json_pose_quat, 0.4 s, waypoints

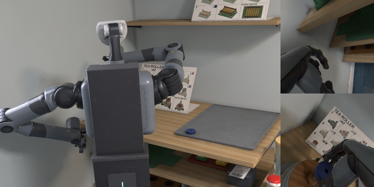R 642 -6 1039, -2 1 -100, 86 -51 -2, 43, tips 16 17 124, 26 76 125, 6 77 124, -14 43 57. L 401 258 722, 0 0 -100, -100 -9 0, 16, tips 18 -24 107, 26 -69 109, 6 -44 75, -13 -40 67. Base. Camera -1278 -102 1530, 96 1 -29, -1 -100 -7
{"right": {"position": [0.642, -0.006, 1.039], "rotation": [0.006, -0.870, -0.494, 0.005], "gripper": 0.043, "thumb": [0.016, 0.017, 0.124], "index": [0.026, 0.076, 0.125], "middle": [0.006, 0.077, 0.124], "ring": [-0.014, 0.043, 0.057]}, "left": {"position": [0.401, 0.258, 0.722], "rotation": [0.001, 0.738, -0.675, 0.001], "gripper": 0.016, "thumb": [0.018, -0.024, 0.107], "index": [0.026, -0.069, 0.109], "middle": [0.006, -0.044, 0.075], "ring": [-0.013, -0.040, 0.067]}, "base": [0.000, 0.000, 0.000]}

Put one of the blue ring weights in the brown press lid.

{"right": {"position": [0.640, -0.002, 1.037], "rotation": [0.006, -0.869, -0.494, 0.004], "gripper": 0.028, "thumb": [0.019, 0.036, 0.120], "index": [0.025, 0.067, 0.123], "middle": [0.006, 0.067, 0.122], "ring": [-0.013, 0.042, 0.057]}, "left": {"position": [0.401, 0.258, 0.723], "index": [0.026, -0.068, 0.109], "middle": [0.006, -0.044, 0.074]}}
